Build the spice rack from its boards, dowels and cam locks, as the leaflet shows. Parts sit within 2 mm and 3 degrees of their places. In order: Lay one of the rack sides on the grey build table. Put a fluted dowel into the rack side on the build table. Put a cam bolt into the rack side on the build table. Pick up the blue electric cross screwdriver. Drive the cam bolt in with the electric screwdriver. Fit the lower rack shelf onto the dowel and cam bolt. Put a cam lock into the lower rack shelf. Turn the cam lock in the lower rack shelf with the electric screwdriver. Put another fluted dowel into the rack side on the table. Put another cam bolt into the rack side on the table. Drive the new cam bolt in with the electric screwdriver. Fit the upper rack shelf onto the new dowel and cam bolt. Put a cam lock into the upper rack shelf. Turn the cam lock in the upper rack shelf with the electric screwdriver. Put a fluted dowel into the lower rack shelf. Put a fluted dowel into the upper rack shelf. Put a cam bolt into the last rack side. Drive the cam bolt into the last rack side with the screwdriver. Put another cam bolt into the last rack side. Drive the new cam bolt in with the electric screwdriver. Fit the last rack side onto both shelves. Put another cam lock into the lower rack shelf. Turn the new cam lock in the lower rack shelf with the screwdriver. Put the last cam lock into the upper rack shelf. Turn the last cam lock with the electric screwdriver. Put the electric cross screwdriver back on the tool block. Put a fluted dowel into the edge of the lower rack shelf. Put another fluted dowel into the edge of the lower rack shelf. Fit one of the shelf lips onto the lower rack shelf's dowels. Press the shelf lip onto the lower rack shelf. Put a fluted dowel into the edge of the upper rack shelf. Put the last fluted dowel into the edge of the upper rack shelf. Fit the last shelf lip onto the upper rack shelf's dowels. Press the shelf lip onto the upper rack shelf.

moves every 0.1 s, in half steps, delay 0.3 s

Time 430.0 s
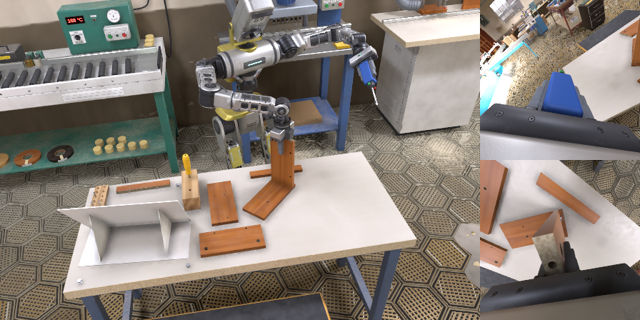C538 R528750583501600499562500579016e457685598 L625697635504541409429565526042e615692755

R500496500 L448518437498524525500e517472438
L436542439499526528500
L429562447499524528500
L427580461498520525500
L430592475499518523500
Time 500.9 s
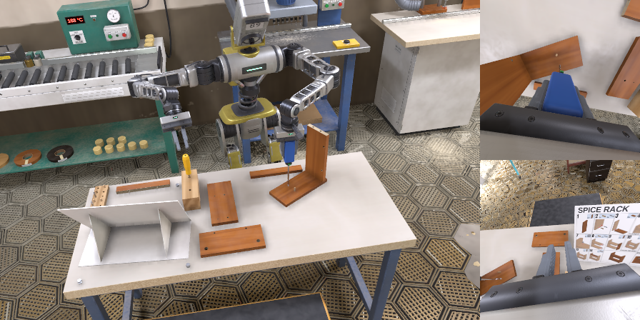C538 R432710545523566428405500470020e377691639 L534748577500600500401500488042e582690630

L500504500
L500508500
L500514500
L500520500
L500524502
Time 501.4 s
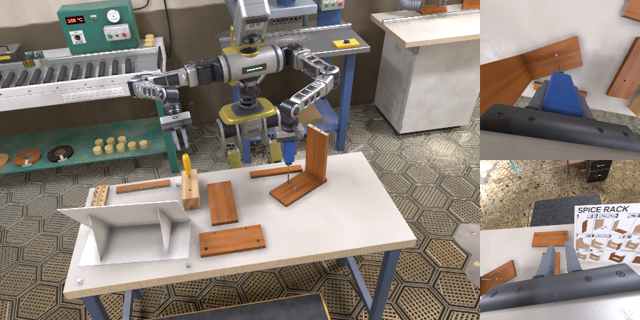C538 R432710545523566428405500470020e377691639 L534748577500600500401500488042e582690630

L502530502e500504500
L502526500e500504500
hold
R501500496 L500528502
hold
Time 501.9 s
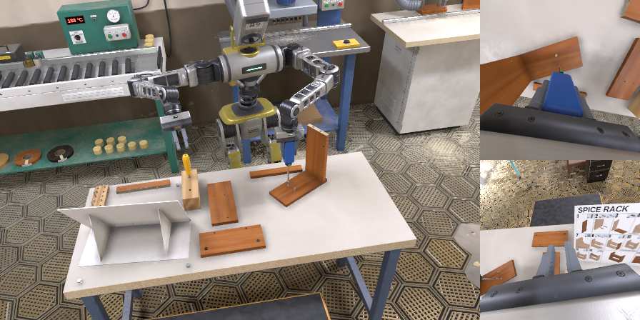C538 R432710545523566428405500470020e377691639 L534749576500600499401500488042e582690630

hold
L500528500
hold
hold
L500526500
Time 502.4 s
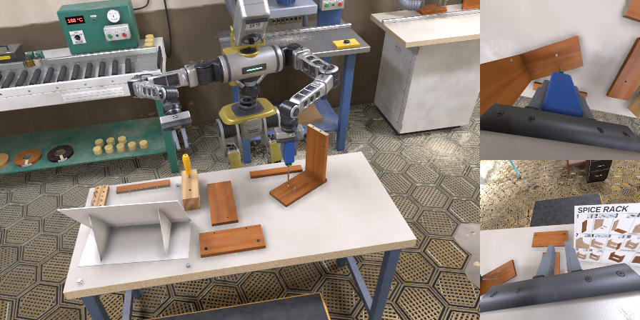C538 R432710545523566428405500470020e377692639 L534749577500600500401500487042e582690630

L500526500
L500526500
L500526500
hold
L500526500
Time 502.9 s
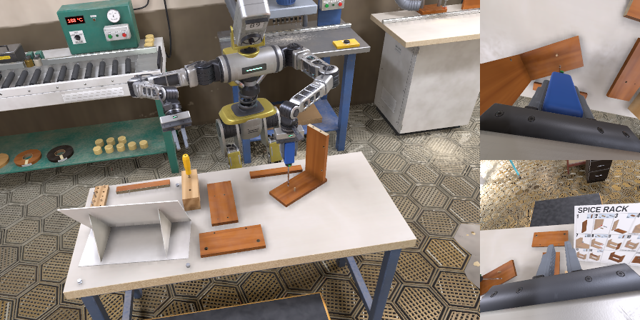C538 R432710545523566428405500470020e377692639 L534750577500600500401500487042e581690630

hold
L500526500
hold
hold
L500526500
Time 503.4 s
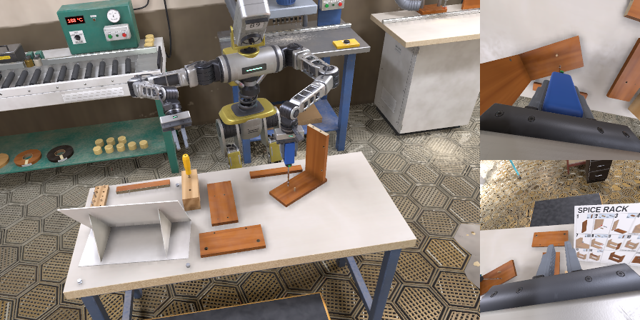C538 R432710545523566428405500470020e377692639 L534750577500600500401500487042e581691630

hold
L500526500
L500526500
L500526500
hold
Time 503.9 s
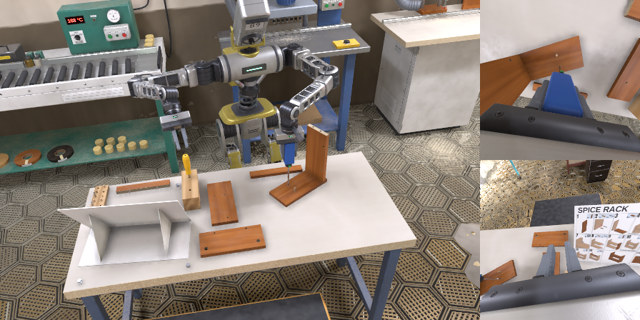C538 R432710545523566428405500470020e377692639 L534751577500600500401500487042e581691630

hold
hold
hold
hold
hold
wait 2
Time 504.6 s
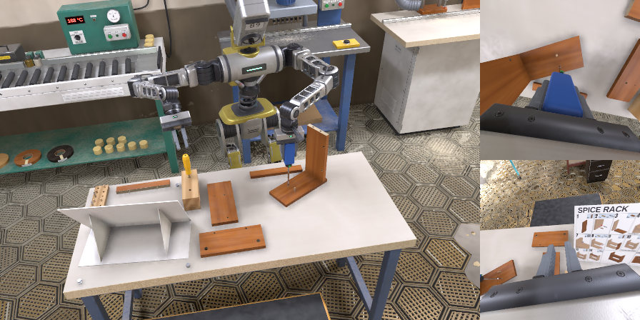C538 R432710545523566428405500470020e377692639 L534751577500600501401500486042e581691630

hold
hold
hold
hold
hold
hold
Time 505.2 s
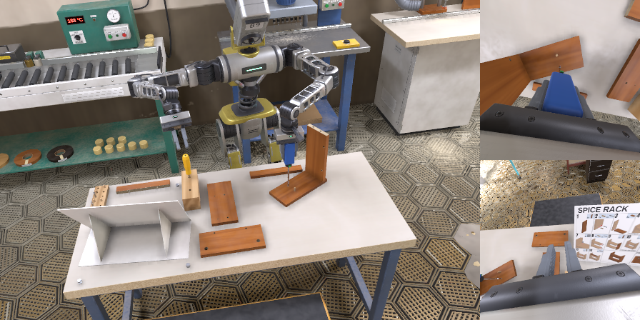C538 R432710545523566428405500470020e377692639 L534751577500600500401500486042e581691630

hold
L500520500
L500514500
L500512500
hold
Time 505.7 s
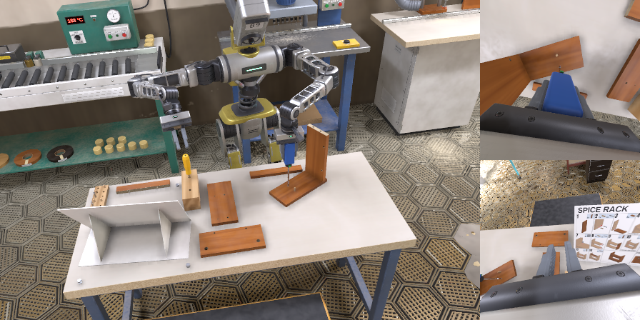C538 R432710545523566428405500470020e377692639 L534751577500600500401500486042e581691630

hold
L500490500
L502464500
L510430500498502502500
L520410502494502501500
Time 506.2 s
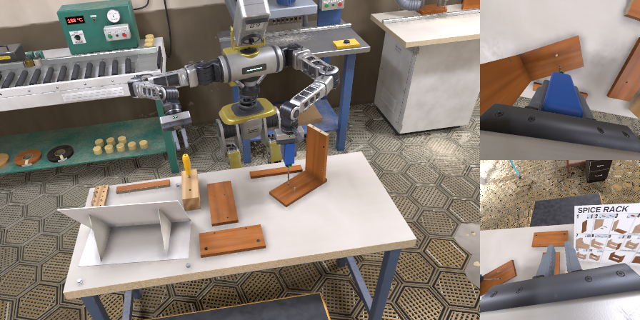C538 R432710545523566428405500470020e377692639 L534751577500600500401500487042e582691630

L542406505483504503500
L562408505474508505500
L578412508471508504500
L583418511467508503500
L589426514464510505500
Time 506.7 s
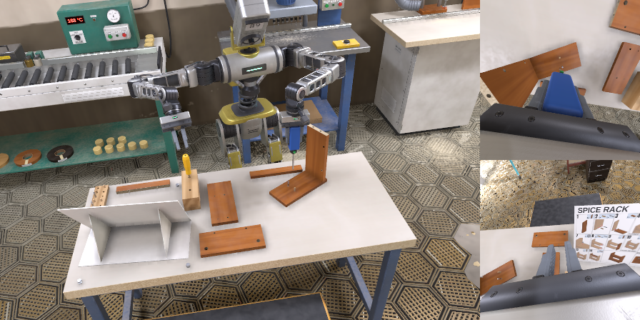C538 R432710544523566428405500470020e377692639 L539733577499600494400498490042e588682634

L592432517464510505500
L596438520463508502500
L597444522461508502500
L601450525459508502500
L605458528457508501500
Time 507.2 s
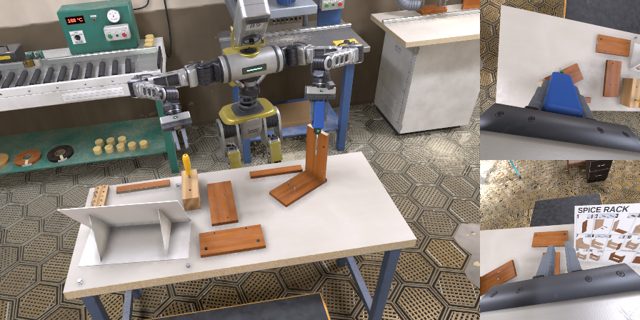C538 R432710545523566428405500470020e377692639 L566709581492591459400492502042e611677655

L606466530455508501500e536536630
L605474534455506499500e522532631
L598484539457502499500
L586492538460500498500
L567498530468500497500
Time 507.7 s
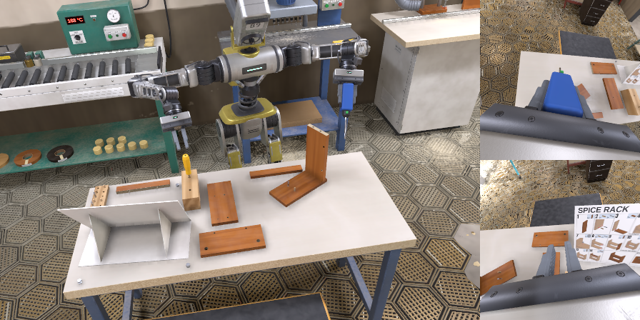C538 R433710545523566428405500470020e377691639 L594698588486566427401494513042e626685688

L548500524476500499500
L526500514
L507500504496500499500
hold
L500500500
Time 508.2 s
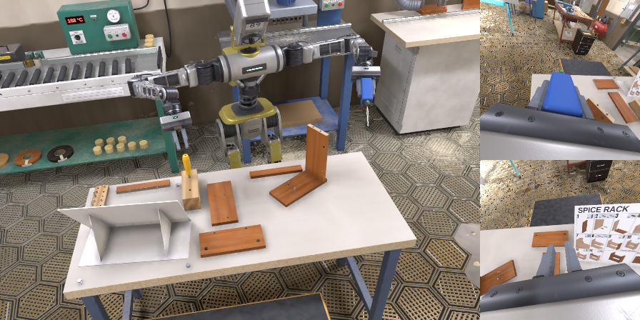C538 R432710545523566428405500470020e377691639 L613697597487541410401500515042e625691716

hold
B501500501
B508500511
B520500528
L502500498 B533501544
R505504495 B540502552
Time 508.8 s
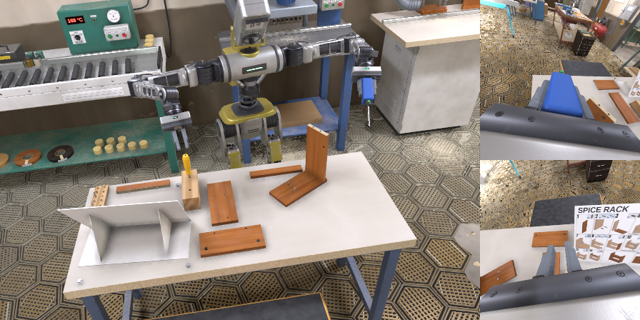C538 R433710544523566428405500470020e377691639 L614697597487541410401500515042e625691717

R505502497 L502500499 B540502552
B533502544
B520501529
hold
R491496505 L495494502
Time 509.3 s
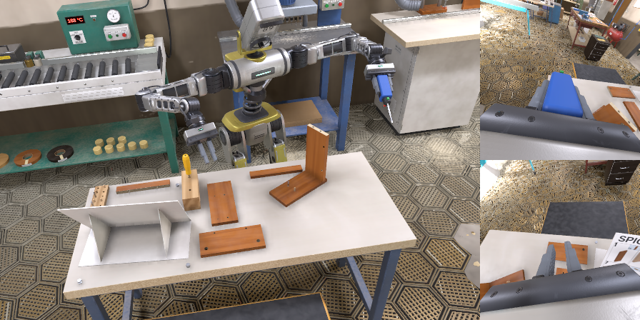C538 R464710520534566433411500455020e394691605 L634697601501541409400500499042e626691721

hold
hold
hold
hold
L497498501
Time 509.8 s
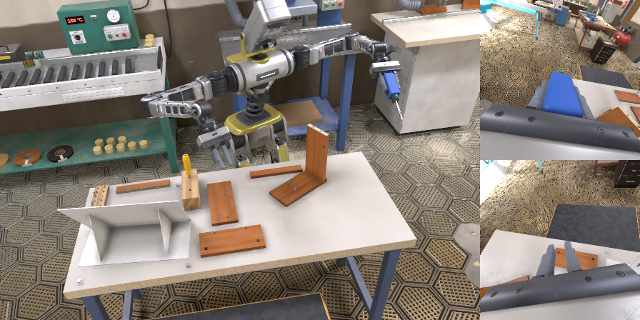C538 R474710514537566435413500451020e400691595 L640696604506541409400500494042e626691723

hold
hold
hold
R500522489512518499540
R503544479524536495540
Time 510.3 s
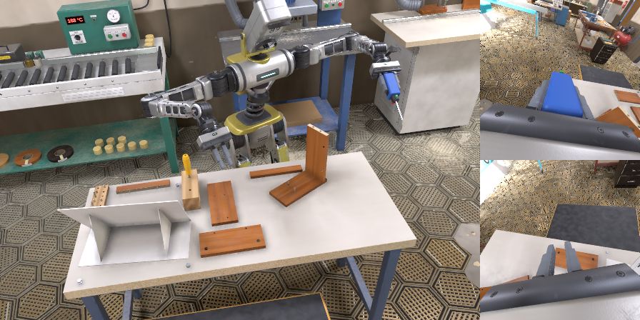C538 R474710514537566435413500451020e400691595 L640697603506541409400500494042e626691723

R505556474529544493540
R504560476529546493540
R502562481527548492539
R501562483526550492500
R502560486526552492500
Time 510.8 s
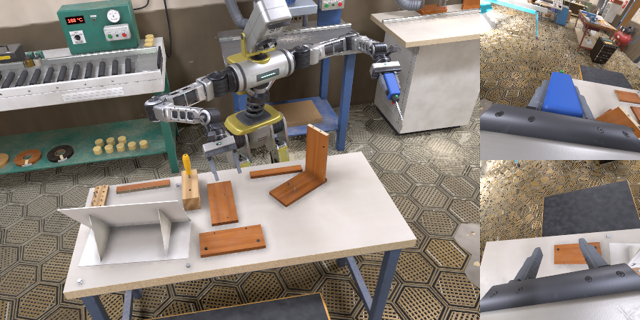C538 R475720510523576439403510476086e405691588 L640697603506541409400500494042e626691723

R501562487524552491500
R500562489522550490500
R501562492523550488500
R502562495523552488500e541510472
R502562496522552490500e539510476
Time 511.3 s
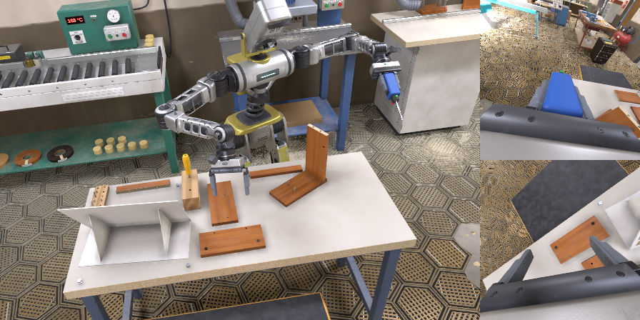C538 R475737505503589454406518528110e416694577 L640697604506541409400500494042e626691723

R500560496522552490500e538512479
R501560498520552489500e537518481
R502562501519552491500
R501560503520552489500
R500560504520552489500
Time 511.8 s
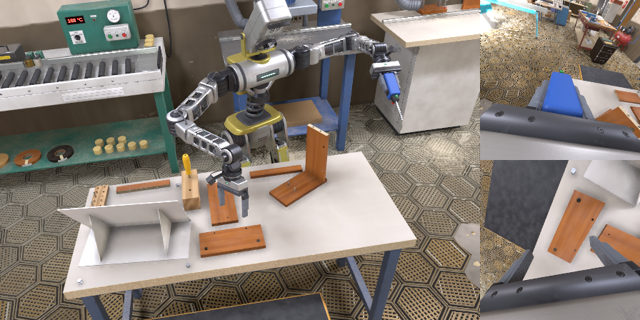C538 R476755504495597475434516573110e427697570 L640697604506541409400500494042e626691723

R500564504520550489500
R503570503516540489500
R501576503510528491500
R499572502506514496500
R500558500
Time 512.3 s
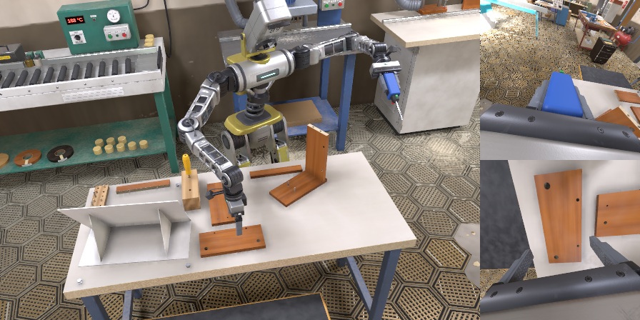C538 R476772505498600496478503597110e437704566 L640697604506541409400500494042e626691723

R500532500
hold
hold
hold
R500500500
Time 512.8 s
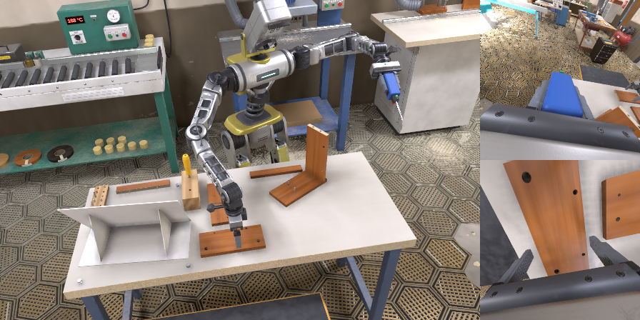C538 R476787505500600501487499599110e443712566 L640697603506541409400500494042e626691723

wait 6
R486504502492500499500
R470506504486500498500
R472510505487502499500
R483514503494500499500
R493516501498500499500
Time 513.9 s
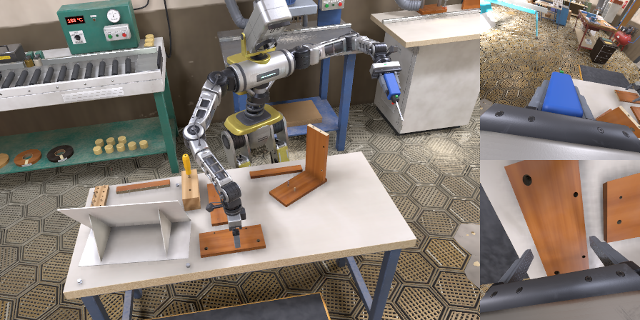C538 R475787505500600498487502599110e441712567 L640697603506541409400500494042e626691723

R497516501
R500514500
R501510498
R502504496
R501502494
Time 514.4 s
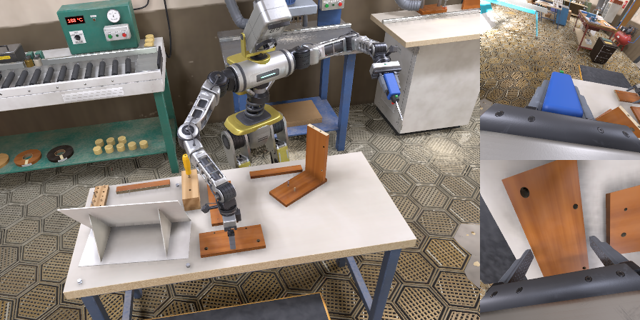C538 R471791506501600492488508599110e435713569 L640697603506541409400500494042e626691723

R501500492
R501500494502500501500
R500502496506500501500
R500504496508500501500
R501506498508500501500
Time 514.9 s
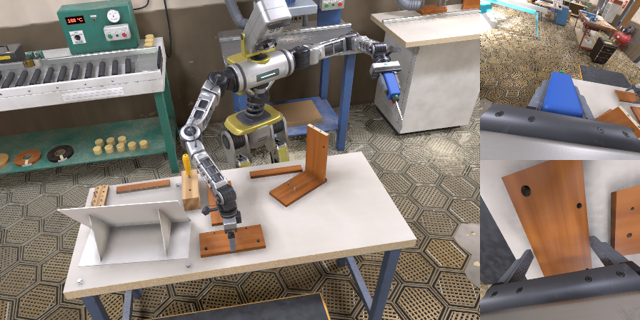C538 R471793505501600492488508599110e437714569 L640697603506541409400500494042e626691723

R501506498508500501500
R500508500
R500512500
R499514502
R499516502
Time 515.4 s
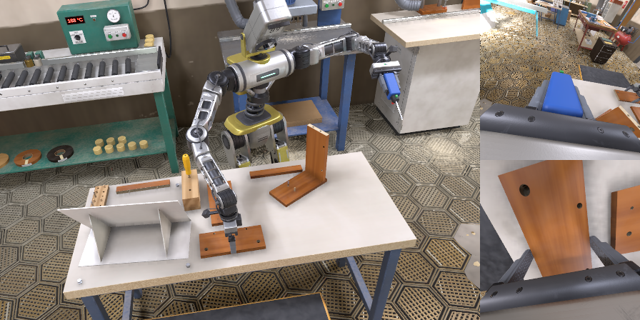C538 R471793504500600499488501599110e444715567 L640697604506541409400500494042e626691723

hold
hold
hold
R499512502
R499516502
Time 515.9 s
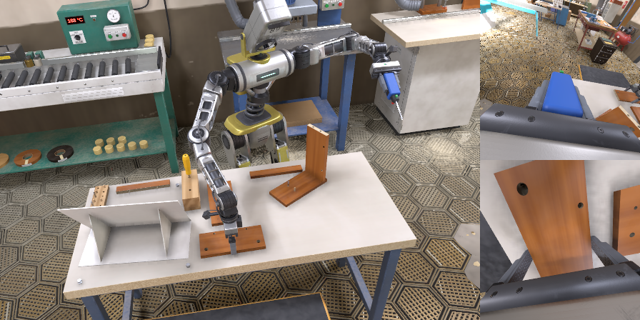C538 R471795504500600499488501599110e445716567 L640697604506541409400500494042e626691723

R500510500
R500502500
hold
hold
hold
R500500500500500500490
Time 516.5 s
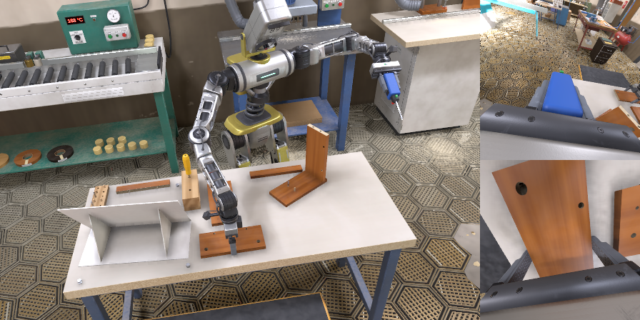C538 R471796504500600500488500599110e445717567 L640697604506541409400500494042e626691723

R500500500500500500490
R500500500500500500490
hold
R500494500e499490497
R498480499
R504460502498498499500
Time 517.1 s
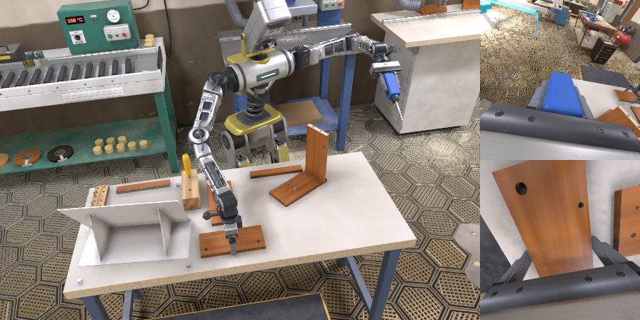C538 R471796504500600500488500599110e445717567 L640697604506541409400500494042e626691723

R513444506495494498500
R525442507487484494500
R537454510477468488500
R546464514470460484500
R552470521466460483500
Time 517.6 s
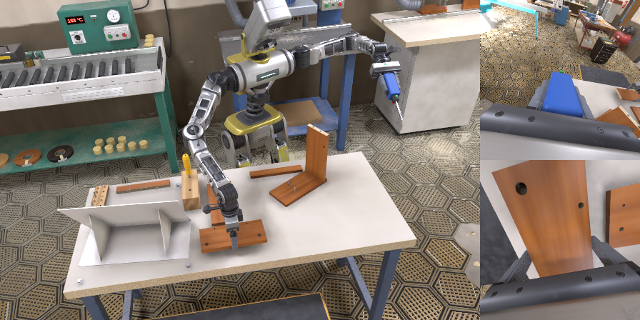C538 R473787505501600496484504599110e440712567 L640697603506541409400500494042e626691723

R557470525466460483500
R555470529466460483500
R554466531466460483500
R552466532466460483500
R552464532463460484500
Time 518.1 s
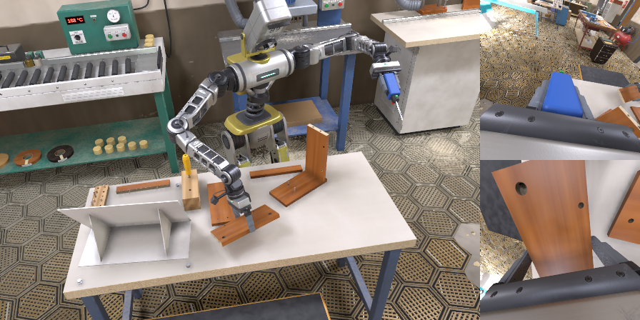C538 R485779509519594473455533583110e425708573 L640697603506541409400500494042e626691723

R548466534463460486500
R547466536464460486500
R546466535464460486500
R543466536463462486500
R542466538463462486500
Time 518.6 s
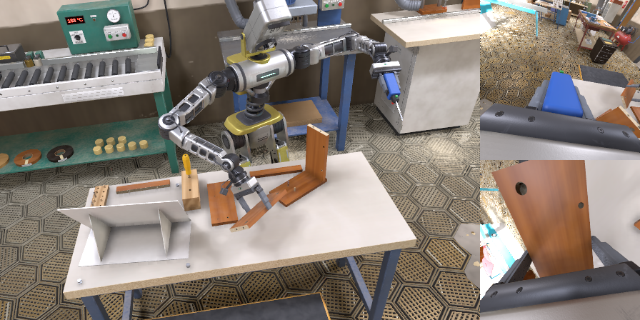C538 R501769519549574454436566539110e416706579 L640697603506541409400500494042e626691723

R540468537464460488500
R540470537462460487500
R538472539462462487500
R537472540463462486500
R535472540463462486500
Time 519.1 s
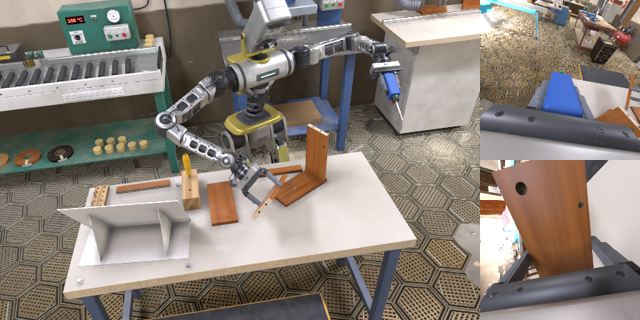C538 R513760529575550456440579487110e412706583 L640697603506541409400500494042e626691723

R532476541463462486500
R532478541463462486500
R531480540463462486500
R529482543465462485500
R526484544466460483500
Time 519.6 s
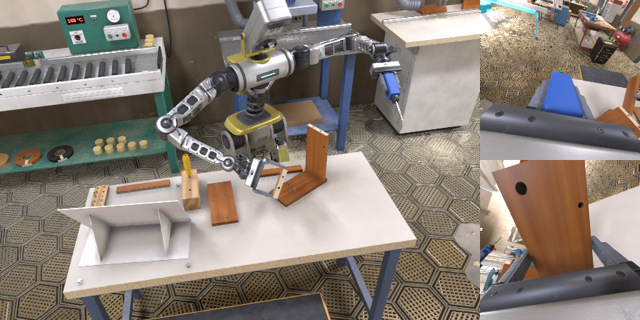C538 R523753540593526474464572440110e412711584 L640697603506541409400500494042e626691723

R526488544464460482500
R525492546464462482500
R525494548466460483500
R523496547469460482500
R520500548469460482500
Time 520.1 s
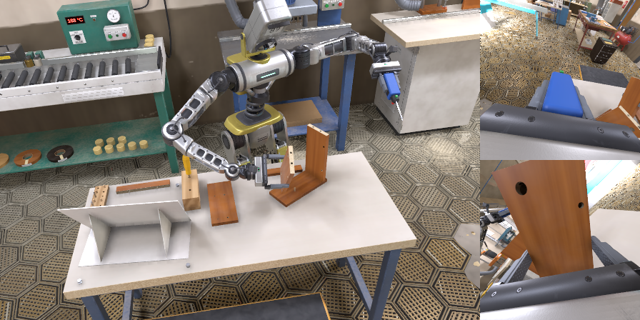C538 R531749552600507506502547412110e417717582 L640697603506541409400500494042e626691723

R519504552469458482500
R517506551468458484500
R516508549470460484500
R512508538479468488500
R505504518
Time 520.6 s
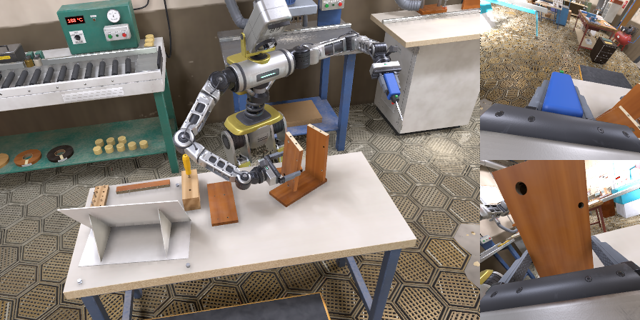C538 R536750564592498540540518410110e428724577 L640697603506541409400500494042e626691723

R500498504498498499500
hold
R500498500
hold
hold
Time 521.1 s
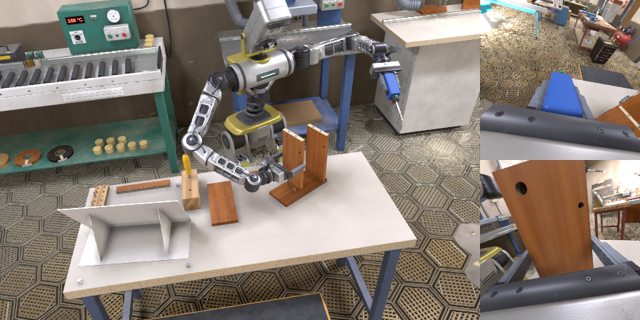C538 R539751572580500560560500420110e437726574 L640697603506541409400500494042e626691723

hold
R501512498
R501522498
R502522501
R500516500e508500497
R499514502e506500496
R499520502
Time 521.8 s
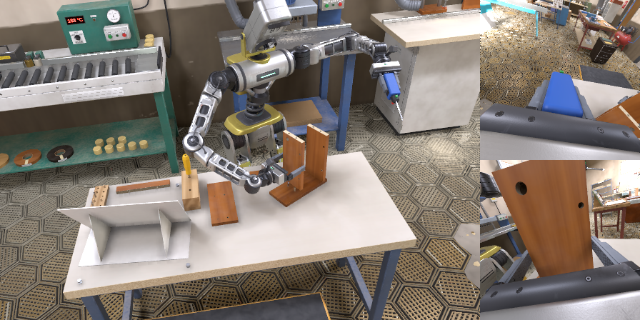C538 R539754572580500560560500420110e438728575 L640697603506541409400500494042e626691723

hold
hold
hold
R500502500
R501486498
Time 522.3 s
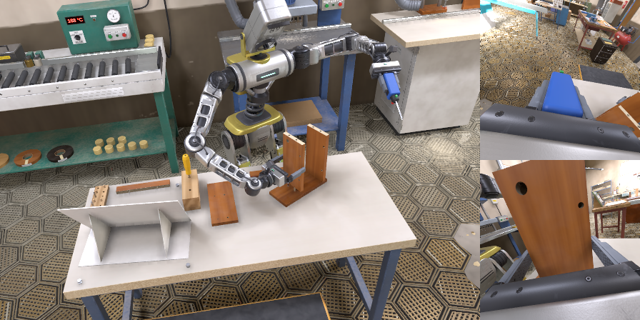C538 R539755571580498560560501420110e439728574 L640697604506541409400500494042e626691723

R501482498500500500500
R498482499
R496492500
R496506500
R498512499
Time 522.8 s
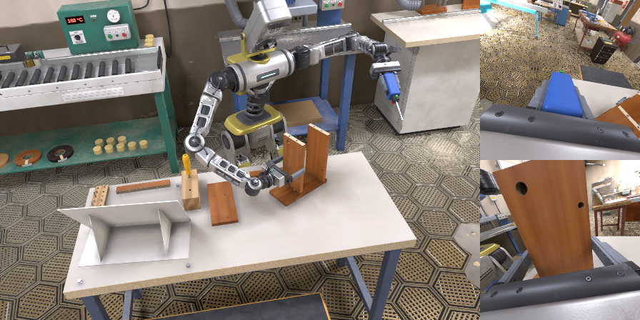C538 R539756572580501560560500420110e439728574 L640697603506541409400500494042e626691723

R500512500
R500508500
hold
hold
hold
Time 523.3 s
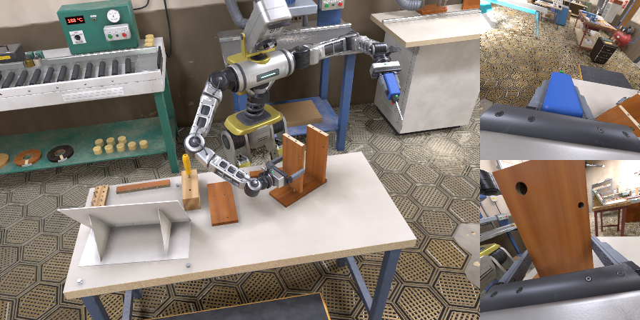C538 R539757571580499560560500420110e439728574 L640697603506541409400500494042e626691723

R499508502
R499516502
R499520502
R499526502
R500530500
R500532500
